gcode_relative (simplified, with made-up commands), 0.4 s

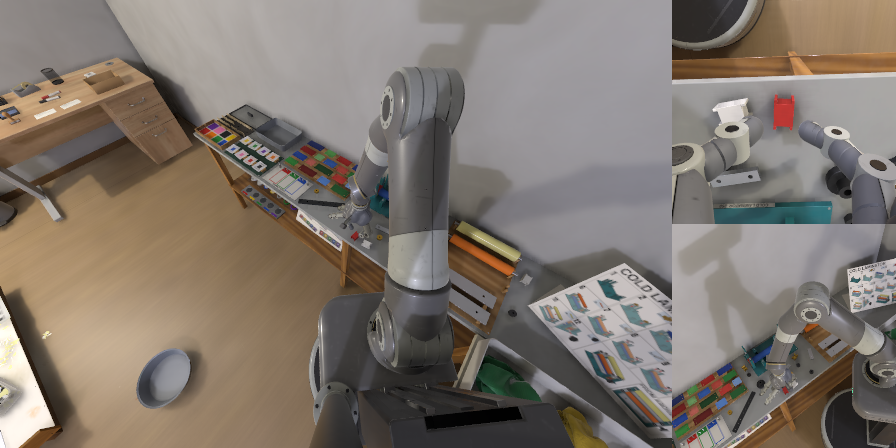R 501 24 69, 0 0 -100, 75 66 0, 33, tips 0 -32 175, 30 124 158, 0 24 177, -30 124 157. Base. Camera 9 151 896, 54 -4 -84, -8 -100 0

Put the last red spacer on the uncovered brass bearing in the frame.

G91 G1 X0.3 Y1.2 Z-35.6 A0.0 B0.0 C0.0 S33.0
M100 (thumb) 0.0 -0.9 1.0
M100 (index) 0.0 2.6 -2.5
M100 (middle) 0.0 8.2 1.3
M100 (ring) 0.0 4.2 -3.7
